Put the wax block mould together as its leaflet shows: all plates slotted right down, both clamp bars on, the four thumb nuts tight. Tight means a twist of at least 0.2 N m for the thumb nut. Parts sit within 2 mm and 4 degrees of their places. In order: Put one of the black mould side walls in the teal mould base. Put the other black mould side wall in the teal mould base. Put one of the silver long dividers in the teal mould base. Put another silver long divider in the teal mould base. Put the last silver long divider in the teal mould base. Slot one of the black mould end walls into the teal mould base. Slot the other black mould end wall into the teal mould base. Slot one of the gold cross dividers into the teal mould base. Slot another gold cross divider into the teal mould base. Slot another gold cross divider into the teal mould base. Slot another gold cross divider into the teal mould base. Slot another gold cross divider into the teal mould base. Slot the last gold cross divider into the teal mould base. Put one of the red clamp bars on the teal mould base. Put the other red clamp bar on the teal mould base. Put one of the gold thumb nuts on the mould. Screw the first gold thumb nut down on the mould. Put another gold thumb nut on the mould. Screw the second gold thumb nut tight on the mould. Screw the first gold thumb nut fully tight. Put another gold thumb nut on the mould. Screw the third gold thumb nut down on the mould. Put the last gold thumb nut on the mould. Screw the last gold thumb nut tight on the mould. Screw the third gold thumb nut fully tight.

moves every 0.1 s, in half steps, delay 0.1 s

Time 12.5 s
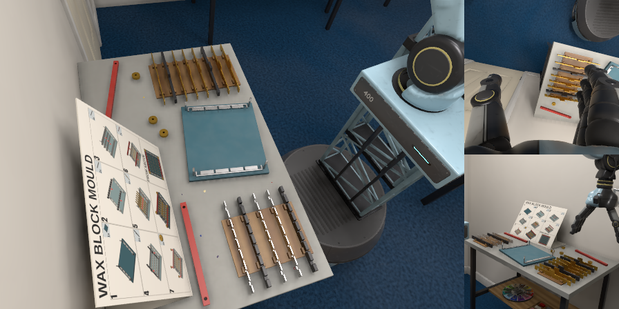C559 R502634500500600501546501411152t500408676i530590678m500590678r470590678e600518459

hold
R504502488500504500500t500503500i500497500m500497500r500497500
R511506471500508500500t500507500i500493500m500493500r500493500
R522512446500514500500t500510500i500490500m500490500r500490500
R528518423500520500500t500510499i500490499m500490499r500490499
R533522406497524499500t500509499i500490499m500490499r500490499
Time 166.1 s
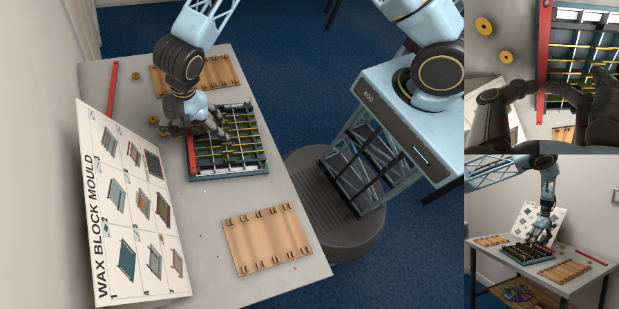C559 R491688379507600501598493516008t500483658i530599674m500515661r470606672e550561456

R500500500
hold
Rt500502499m500495498r500503498
Rt500501499m500498499r500501499
Rt500499500m500501500r500501500
hold
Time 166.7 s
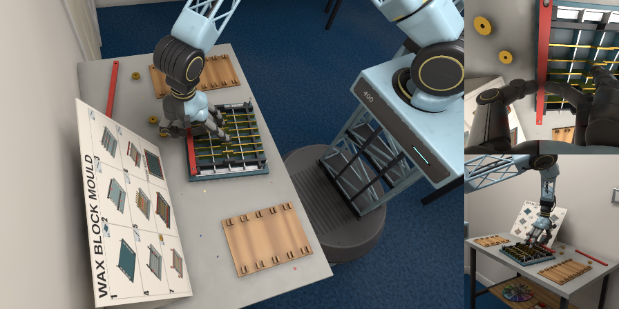C559 R491688379507600501598493516009t500483658i530599674m500515661r470604673e550561456

Rt500498500m500502500
Rt500497500i500507496m500503500r500506496
Rt500496500i500515491m500504500r500512491
Ri500519488r500512491
Ri500517489r500511491
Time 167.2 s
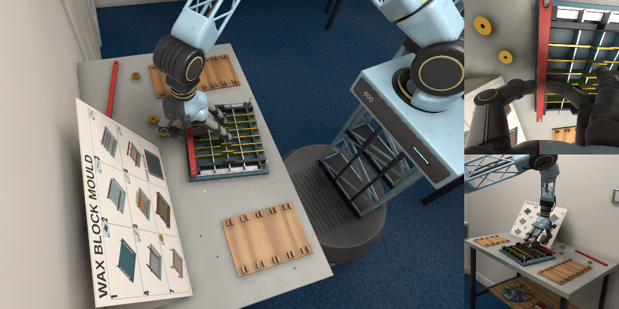C559 R491688379507600501598493516015t500480658i530609669m500518661r470613666e550561456

Ri500510492r500509493
Ri500506495
R500498500t500501500m500499499r500503497
R498482501i500503498r500501499
R492466507
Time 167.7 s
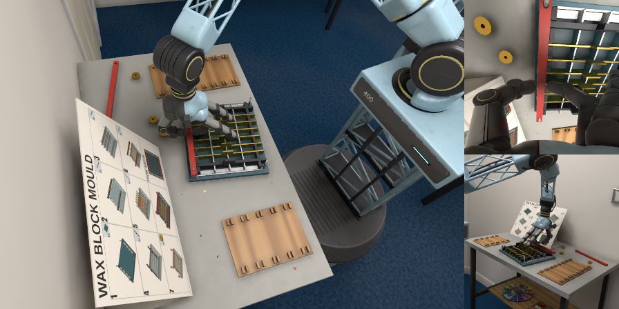C559 R491687379507600501598493516017t500479658i530624658m500519660r470623658e550561456

R468462524500502500500
R442468539499504503500
R423482552e497520516
R415494559501504502500e490532514
R410500563501504504500e486536509
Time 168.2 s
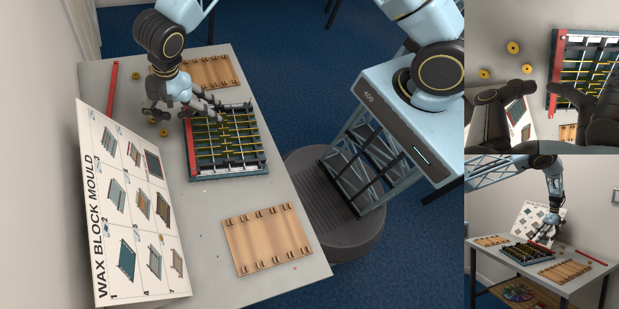C559 R478680388506600500599494514016t500479658i530625657m500519660r470625657e552561458

R408502563499504504500
R410500563499504504500
R409502561502504506500
R409502561502504506500e476540491
R408500563e473546488
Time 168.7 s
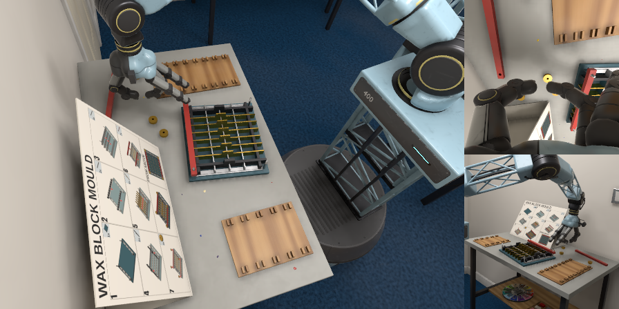C559 R453680405504600500599497510016t500479658i530625657m500519660r470625657e547571458

R408500563502504506500e471548484
R411502560502504506500e471546478
R419506553502504506500
R433512546
R457526528502502506500
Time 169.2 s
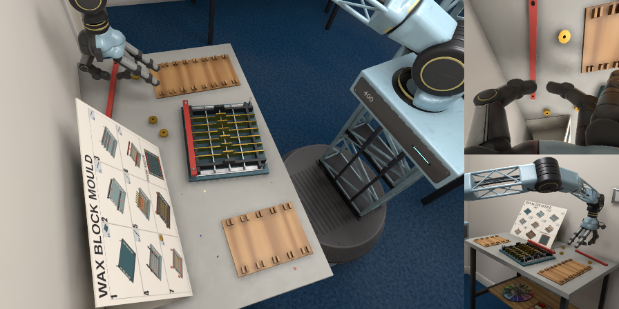C559 R430681421501600499600499507016t500479658i530625657m500519660r470625657e539584453

R479538513
R492540503
R497530499
R499516498
R500510500
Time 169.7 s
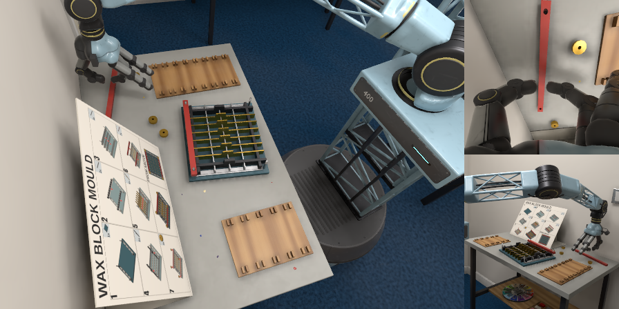C559 R426689424500600500600500507016t500479658i530625657m500519660r470625657e536591450

R500506500500500500500
R502504499
hold
hold
hold
R500514500
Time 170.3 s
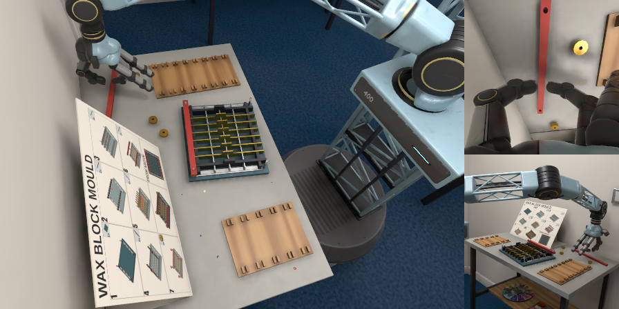C559 R426690424499600500600501507016t500479658i530625657m500518660r470625657e535592450

R500528500500498500500
R502536499e494524502
R502530499e494522502
R503522501502500499500e498516501
R500514500
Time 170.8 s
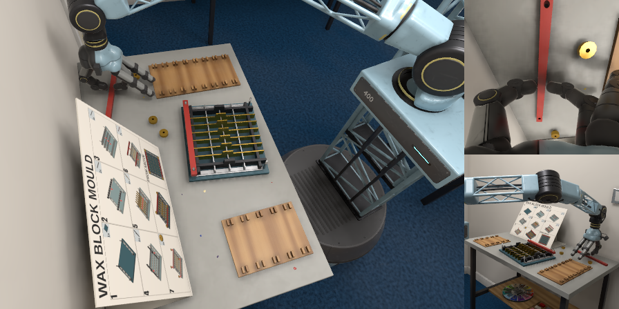C559 R426697424500600500600500508016t500479658i530625657m500518660r470625657e535596450

R500508500
R500502500
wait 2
Rt500503500m500497500
Rt500505500m500495500
hold
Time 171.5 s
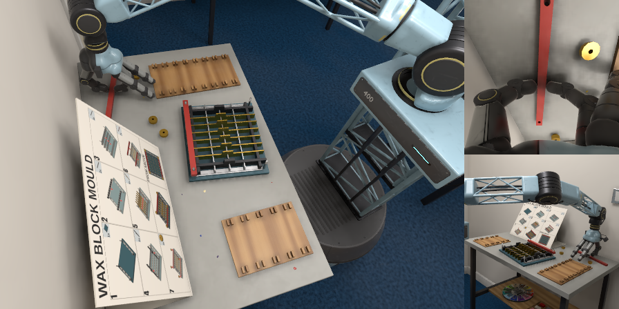C559 R426699424500600501600500508015t500480658i530625657m500518660r470625657e534597450

Rt500501499m500498499r500499501
Rt500501498i500497502m500496497r500496504
Ri500496504r500494505
Rt500503498i500494505m500495498
Ri500492506r500495504
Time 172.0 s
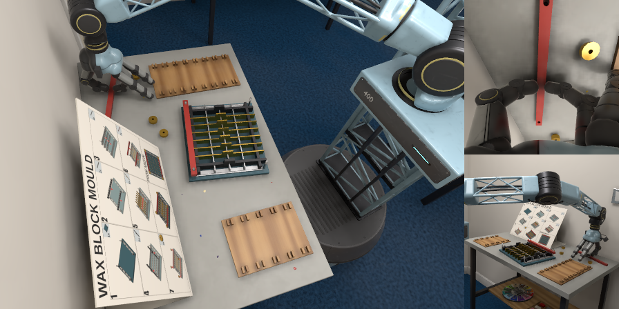C559 R426699424500600501600500508009t500482657i530622660m500515659r470620661e534597450

R500498500t500504499i500493506m500494498r500493505
R500496500t500505498i500492506r500492506
R500490500i500493505m500492497r500492505
R502486499t500506497i500498502m500491496r500493505
R502480499t500507497i500502498m500490495r500493504
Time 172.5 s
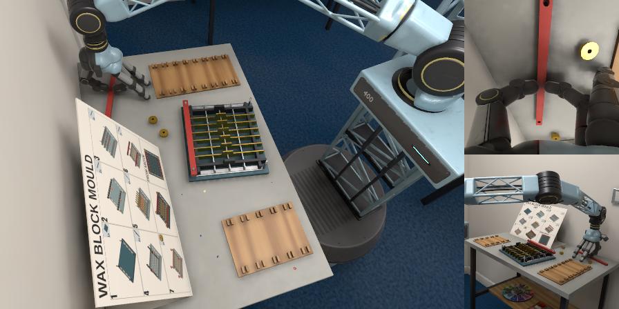C559 R426698424500600501600500508009t500483658i530607671m500514660r470610668e534597450

R500476500i500503498r500492505
R500466500t500506497i500501499m500491496
R500454500m500492496r500494503
R504434499t500505497i500502499m500493496
R513424495t500504497m500494496r500497501
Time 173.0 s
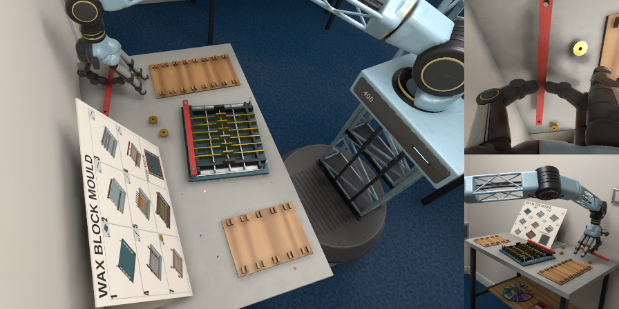C559 R426689424500600501600500508008t500483658i530605672m500514661r470600674e535592450

R547442484499498498500m500494497r500497501e532448531
R580472475t500504498i500502498m500495497r500499500
R600492472500498500500i500502498r500501499
R607494467i500501499
R610496464499496498500i500496502r500502499e553446543
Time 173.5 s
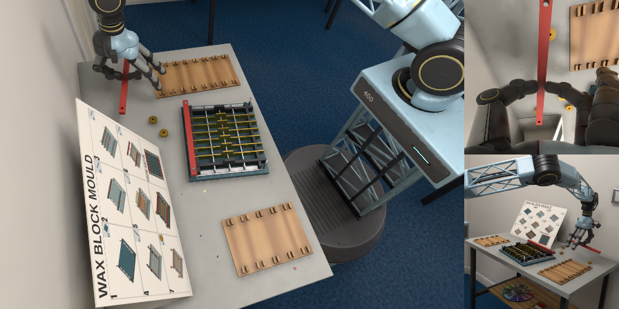C559 R444679419499600501600501509008t500483659i530608670m500514660r470597675e545577459

R611498466
R611500466
R611500466497498497500i500496502r500501500
R610500464e546458522
R611500466499496498500e544460519
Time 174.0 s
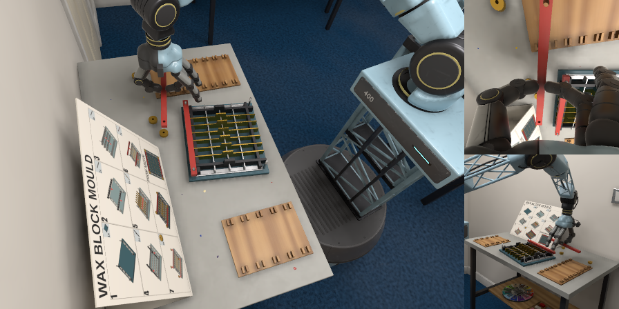C559 R473679409499600501599501511008t500483659i530603672m500515660r470599674e559561467

R611498466
R610500464
R608500465497498497500
R609500467e537464504
R611498466499496498500e536464500
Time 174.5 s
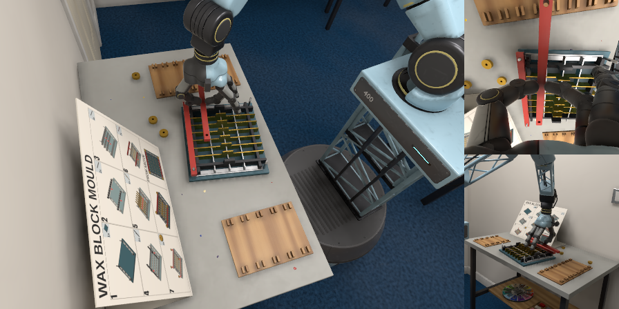C559 R502679400499600501599501514008t500483659i530602673m500515660r470600674e570548469

R611498466e532462493
R608500465e530462490
R605500468499498498500e527464486
R595500469i500499500r500501499
R580500475499498498500
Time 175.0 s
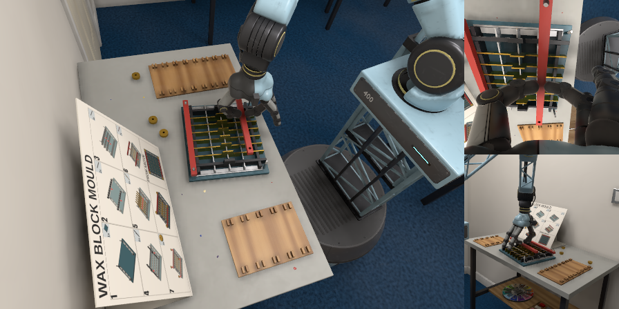C559 R531679391499600501599501516008t500483659i530602673m500515660r470600674e579537466

R554506484499498496500
R530512490
R513512495
R503508497
R500506500
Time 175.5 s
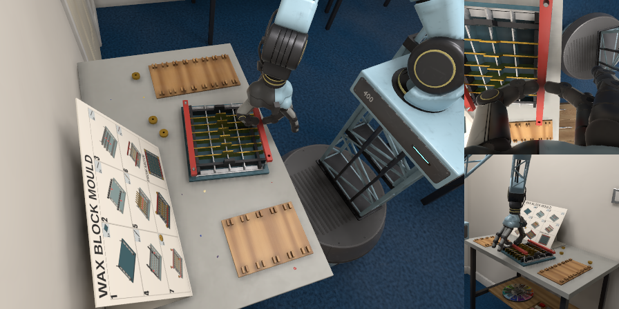C559 R542681387500600500599500517008t500483659i530601673m500515660r470600673e580534463

R500504500
hold
hold
hold
R499508498
R499514498500502500500
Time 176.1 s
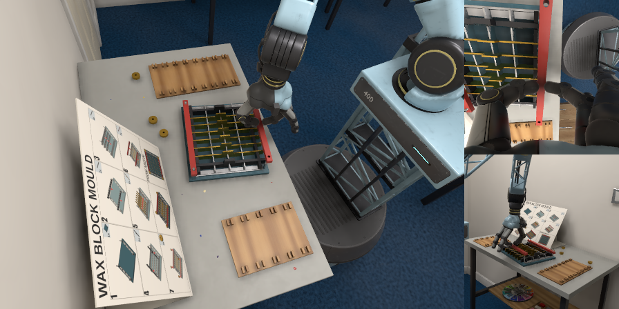C559 R542682387500600500599500517008t500483659i530601673m500515660r470600673e580534463

R499516498
R500512500
R500512500e491510503
R500514500e489512504
R500516500501500502500e487510500
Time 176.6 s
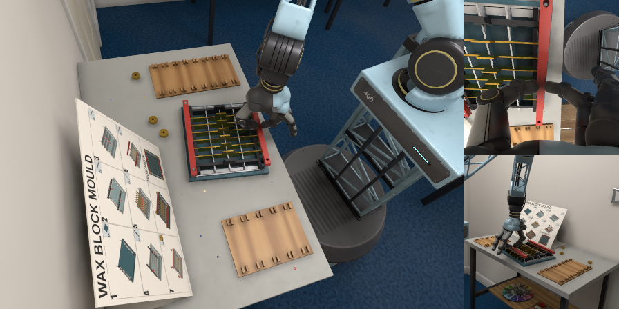C559 R542686387500600500599500516008t500483659i530601673m500515660r470600673e576537463

R500514500
R502508499
hold
hold
hold
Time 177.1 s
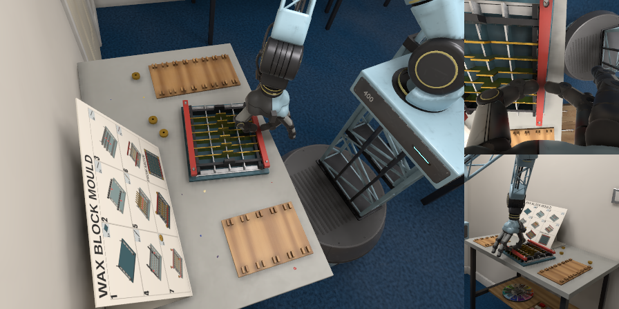C559 R542689387499600500599501516008t500483659i530601673m500515660r470600673e574539463

R500500500t500502499m500497499
Rt500500501m500499500
Rt500499500m500501500
hold
Rt500497500i500509495m500504500r500509495
Rt500495499i500514492m500505499r500514491
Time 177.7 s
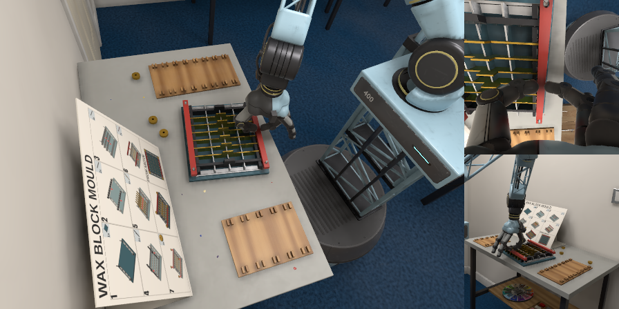C559 R542689387499600500599501516010t500482659i530601673m500515661r470601673e574539463

Rt500496499i500515490r500515490
Ri500513490m500502500r500512491
Ri500510492r500508494
Rr500506496
R500498500i500504497
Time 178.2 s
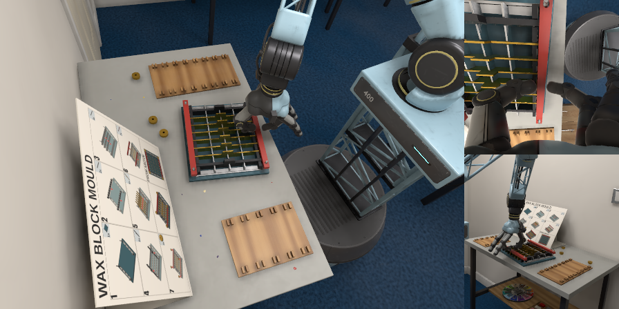C559 R542689387499600500599501516018t500478658i530621659m500520660r470619661e574539463

R500486500r500504497
R500472500i500502499
R500460500
R500454500
R500460500
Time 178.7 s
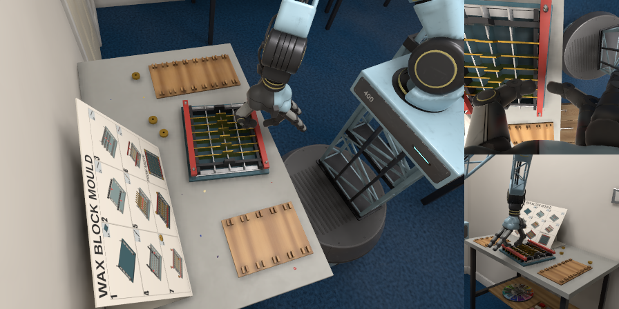C559 R542682387499600500599501516018t500478658i530625657m500520660r470624657e578535463

R500472500e522490507
R500486500
hold
hold
hold
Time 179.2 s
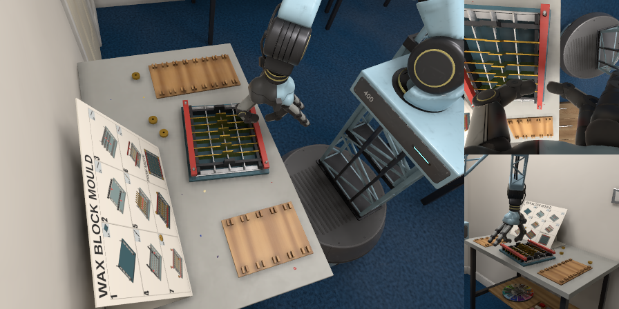C559 R542677387499600500599501516018t500478658i530625657m500520660r470624657e583531463

Rt500500501
Rt500492508i500495504m500508507r500496504
Rt500473518i500485511m500530518r500485511
Rt500447520i500474517m500548519r500477516
Rt500444512i500473516m500554510r500472517
Rt500455500i500480510m500537501r500480510
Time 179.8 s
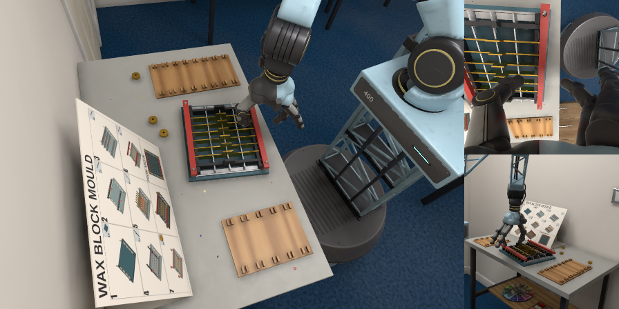C559 R542677387499600500599501516092t500443679i530605671m500558680r470607670e583531463

Rt500475496
Ri500496502m500511498r500495502
hold
R496500499t500500499i500497500m500500499r500497500
R481500500497500499500t500504499i500493500m500493499r500494500
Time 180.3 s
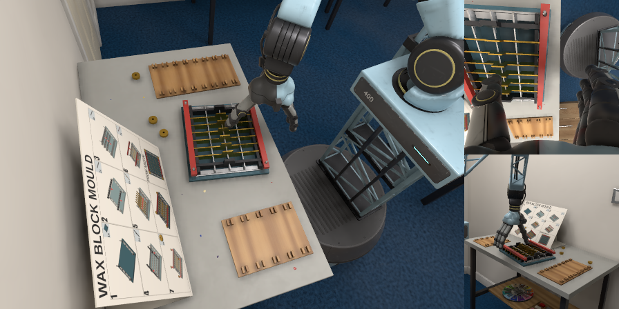C559 R542677387499600500599501516152t500408677i530591678m500590678r470591678e583531463

R461500498496498499500t500507499i500491500m500490499r500492500
R436500499493496498500t500509500i500490500m500490500r500491500
R416500497490494497500t500510500i500490500m500490500r500490500
R402500498489494498500t500509500i500490500m500490500r500490500e466566535
R394500498487494498500t500507500i500490500m500489500r500489500
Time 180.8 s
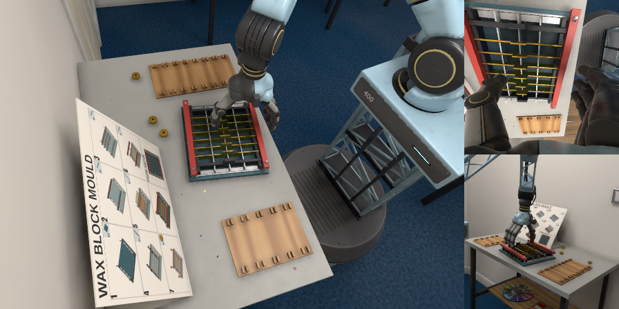C559 R526677386502600494598499519131t500420677i530575678m500574678r470576678e579539468

R389500498487492498500t500506499i500489500m500489500r500489500
R389502496487492500500t500507499i500489500m500489500r500489500
R391502495489494499500t500508499i500489500m500489500r500489500e453570510
R391500495489494499500t500509500i500489500m500489500r500489500
R389500498487492498500t500509500i500489500m500489500r500489500
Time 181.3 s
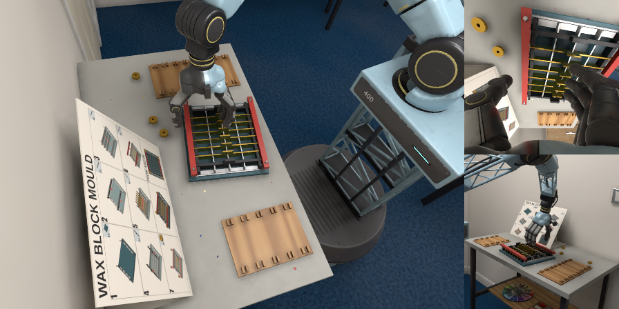C559 R497677386505598483597499526103t500431676i530559678m500557678r470559678e567558474

R393502497487492498500t500510500i500489500m500489500r500489500
R406506498489494499500t500510500i500489500m500489500r500489500
R425510496492496501500t500511500i500488500m500488500r500488500e461554484
R459508497496498501500t500510500i500488500m500488500r500488500e478534493
R487506500t500510500i500488500m500488500r500488500
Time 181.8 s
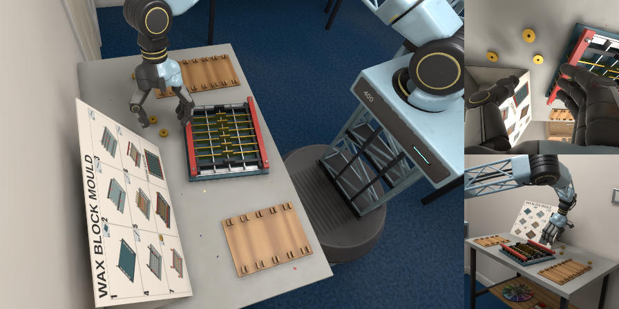C559 R473678385510596474595499532072t500444676i530542678m500540678r470542678e554576471

R496518499t500510500i500489500m500489500r500489500
R495538498t500511500i500495500m500495500r500494500
R495540498t500512500i500495500m500497500r500494500
R500526500t500512500
R501514502t500512500
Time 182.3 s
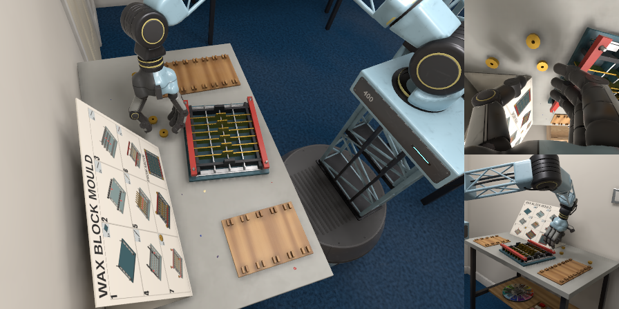C559 R471685385509596474595500532046t500460676i530530678m500529678r470529678e552581470

R500510500t500502499i500497499m500498499r500498499
R500506500t500505498i500496499m500496499r500496499
Rt500503500i500499500m500499500r500501500
R500502500t500503500r500499500
Rt500506499i500498500m500498500r500498500
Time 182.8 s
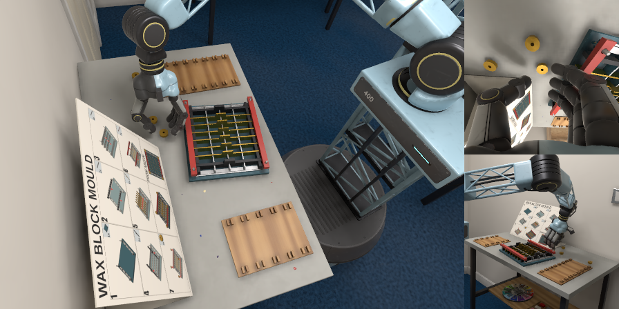C559 R471687385509596474595500532035t500468675i530526678m500526678r470526678e551582470

Rt500501500i500501500m500501500r500501500
hold
R500496500t500499501
R500480500
R501464502500504500500
R496456508502520499500
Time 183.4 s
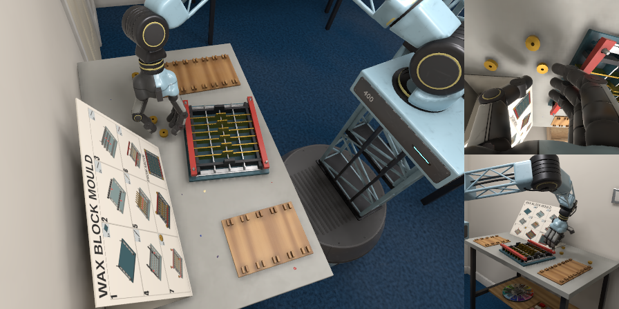C559 R471686385509596474595500532034t500470676i530527678m500527678r470527678e551581470

R492460513504540501500e522452501
R492474513506558500500e521444495
R494486508508570499500e519434481
R494494506508574499500e514426468
R494496508508576499500e509428459
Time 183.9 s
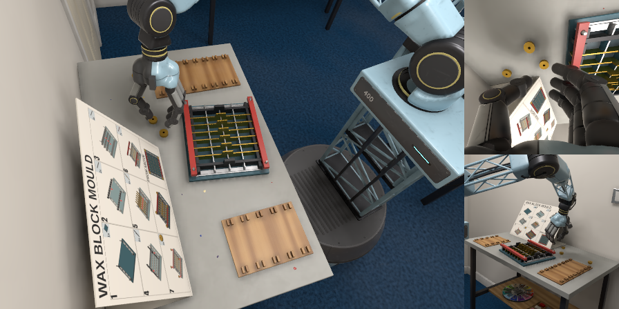C559 R469678388498597477600500491034t500470676i530527678m500527678r470527678e556568468

R493494511508576497500e504432450
R493496511509578495500e499436441
R491498510508580493500e494442434
R489498510508584493500e492450433
R489498512506586492500
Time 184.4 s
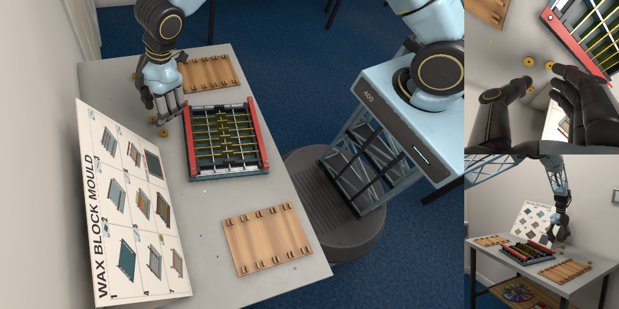C559 R467677391489599489569499427034t500470676i530527678m500527678r470527678e557550455

R487498513506590492500
R486500515505594490500
R486502513502596489500e482490447
R487504513499596490500e482500460
R490506514499590490500e485502467
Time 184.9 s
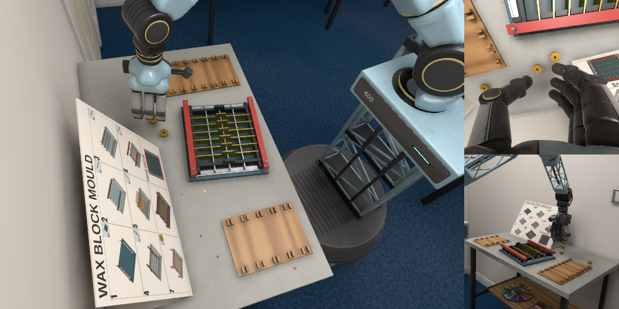C559 R464677394494600500490500400034t500470676i530527678m500527678r470527678e553543438

R491510511499572492500
R492520509498548494500
R494536506499522498500
R498544505500506500500
R501540502
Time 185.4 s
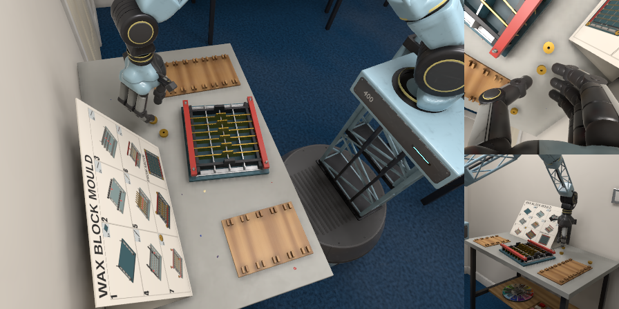C559 R462682397500600500438500421034t500470676i530527678m500527678r470527678e548545433

R500526500
R499516498
R500510500
R501506502
hold
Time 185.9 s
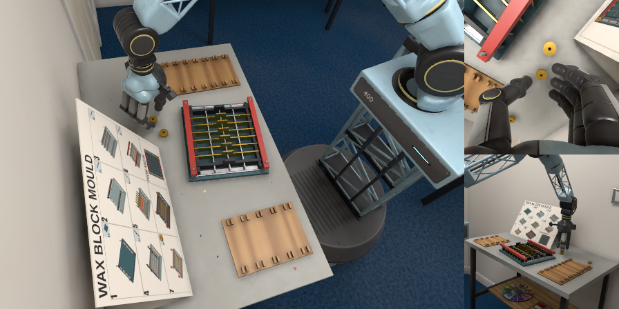C559 R461689397500600500438500421034t500470676i530527678m500527678r470527678e546549432

hold
R501516497
R499532498
R499538498
R499530498e489520506
